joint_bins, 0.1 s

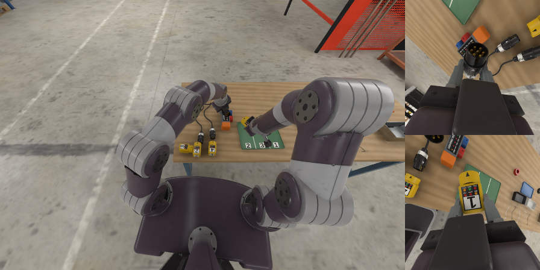R joints -2 2 29 126 31 -15 -74, 444 -209 1110, 58 -12 -81, 53 -70 48, 49. L joints -25 28 45 52 3 30 -118, 578 -58 1076, 37 -20 -91, -56 73 -39, 39. Torso joints 828. Camera 11 6 1689, 52 6 -85, 10 -99 0

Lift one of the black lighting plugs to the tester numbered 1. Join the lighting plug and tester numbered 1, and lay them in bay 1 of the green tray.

128 128 128 128 128 128 128 107 124 128 127 126 135 128 128 79 128
